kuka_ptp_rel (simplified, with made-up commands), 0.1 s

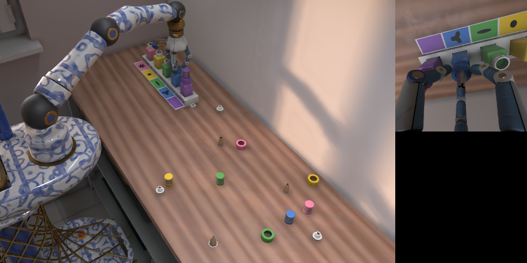R joints -23 60 -16 45 15 77 -35, 658 191 126, -1 1 -100, 68 73 0, 39, tips 0 -28 146, 24 14 146, -24 14 147. Torso joints 576. Base. Camera -40 -1085 1110, 39 62 -69, 85 -53 1

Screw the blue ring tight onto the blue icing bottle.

PTP_REL {A1 0.04, A2 -0.11, A3 0.08, A4 0.30, A5 0.03, A6 -0.28, A7 -0.35}
GRIP(32.9)
SET_thumb({thumb_x 0.0, thumb_y 2.3, thumb_z 0.0})
SET_middle({middle_x 2.0, middle_y -1.1, middle_z 0.0})
